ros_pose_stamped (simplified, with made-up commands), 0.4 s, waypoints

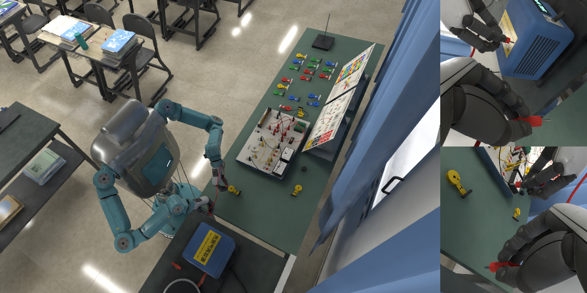R 498 -81 248, 44 -11 -89, 26 97 0, 5, tips 16 35 124, 24 54 125, 7 56 126. L 499 83 248, 44 12 -89, -26 97 0, 4, tips 16 -35 125, 24 -52 126, 7 -56 126. Base. Camera 931 -374 1607, -36 41 -84, 85 51 -12
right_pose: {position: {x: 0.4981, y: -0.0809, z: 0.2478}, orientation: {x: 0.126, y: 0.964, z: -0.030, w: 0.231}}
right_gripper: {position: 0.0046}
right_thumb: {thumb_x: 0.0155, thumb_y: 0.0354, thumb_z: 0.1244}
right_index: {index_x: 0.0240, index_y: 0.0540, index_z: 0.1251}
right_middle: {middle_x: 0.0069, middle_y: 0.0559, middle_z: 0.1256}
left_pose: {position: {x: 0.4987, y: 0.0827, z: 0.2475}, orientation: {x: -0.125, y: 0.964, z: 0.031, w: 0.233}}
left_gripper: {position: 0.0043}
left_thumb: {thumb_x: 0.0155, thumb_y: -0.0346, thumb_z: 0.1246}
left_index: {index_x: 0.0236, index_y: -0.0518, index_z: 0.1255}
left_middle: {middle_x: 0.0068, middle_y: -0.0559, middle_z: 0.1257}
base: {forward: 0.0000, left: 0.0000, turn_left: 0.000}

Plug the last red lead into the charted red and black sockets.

right_pose: {position: {x: 0.4980, y: -0.0808, z: 0.2474}, orientation: {x: 0.126, y: 0.964, z: -0.030, w: 0.231}}
right_gripper: {position: 0.0000}
right_thumb: {thumb_x: 0.0158, thumb_y: 0.0459, thumb_z: 0.1212}
right_index: {index_x: 0.0228, index_y: 0.0497, index_z: 0.1234}
right_middle: {middle_x: 0.0056, middle_y: 0.0493, middle_z: 0.1225}
left_gripper: {position: 0.0000}
left_thumb: {thumb_x: 0.0156, thumb_y: -0.0429, thumb_z: 0.1224}
left_index: {index_x: 0.0227, index_y: -0.0484, index_z: 0.1239}
left_middle: {middle_x: 0.0061, middle_y: -0.0505, middle_z: 0.1229}
base: {forward: 0.0000, left: 0.0029, turn_left: 0.000}
